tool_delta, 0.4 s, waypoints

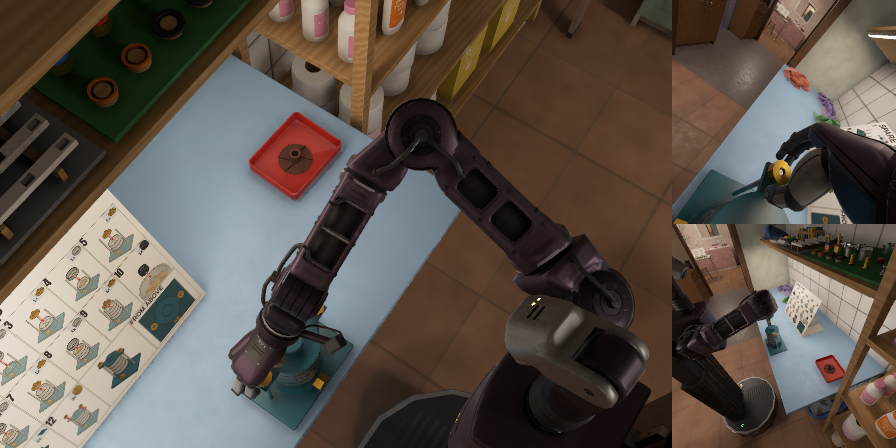R -103 1133 252, 0 100 1, -71 1 -70, 31, tips 12 17 104, 20 61 105, 5 61 105, -8 34 52, -18 33 48. Base. Camera 1305, 1 91 41, 100 -1 0

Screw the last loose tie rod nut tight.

R498499500500500427500t500500500i500500500m500499500r500500503l500499503
